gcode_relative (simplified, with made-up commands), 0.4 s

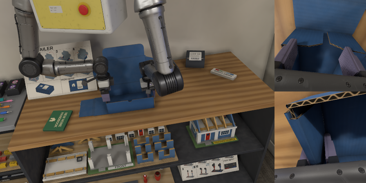R 227 -177 34, 2 -4 -100, -40 92 -5, 19. L 126 38 86, -1 0 -100, 94 35 -1, 88. Base. Camera -807 -490 824, 77 29 -58, 29 -95 -9

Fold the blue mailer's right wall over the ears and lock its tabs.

T1 G91 G1 X1.0 Y-2.1 Z1.1 A4.9 B2.1 C0.1 S0.0
T2 G91 G1 X0.3 Y-0.5 Z-0.5 A0.0 B0.0 C0.0 S88.0
